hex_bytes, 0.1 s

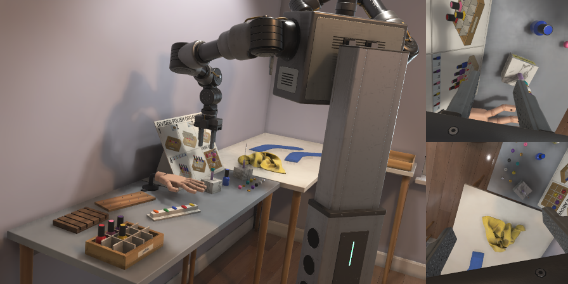R 320 120 1942, 0 100 0, -99 0 -10, 110. L 17 447 1856, 1 100 0, 87 0 -50, 44. Base. Camera 628, 2 23 97, 99 -10 0

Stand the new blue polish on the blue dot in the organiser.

8008008008008008000008D88BC854800800800990800800800
